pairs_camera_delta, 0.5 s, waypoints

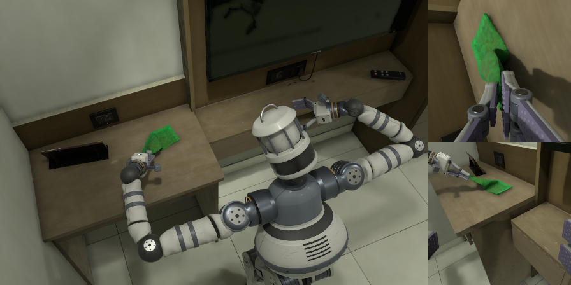R 305 -102 1602, -92 11 37, 18 -72 67, 120. L -267 50 1664, 13 -29 95, -8 95 30, 4. Camera 1462, -1 -59 -81

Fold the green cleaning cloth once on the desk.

R: position x=+0 y=+0 z=+0 | L: position x=-12 y=+74 z=+10 rotation rx=-1.0 ry=+3.9 rz=+6.1 grip=-4
